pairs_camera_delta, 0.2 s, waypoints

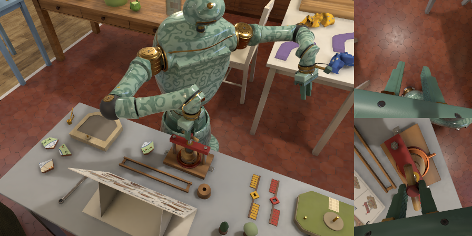R 54 70 1053, 1 68 73, 62 -57 53, 21. L 596 -106 1191, 22 84 50, -79 46 -41, 30. Base. Camera 1008, -1 -68 -73

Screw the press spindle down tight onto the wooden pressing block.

R: position x=+0 y=+0 z=+0 rotation rx=+0.2 ry=+18.0 rz=+19.4 grip=-6 | L: position x=+0 y=+0 z=+0
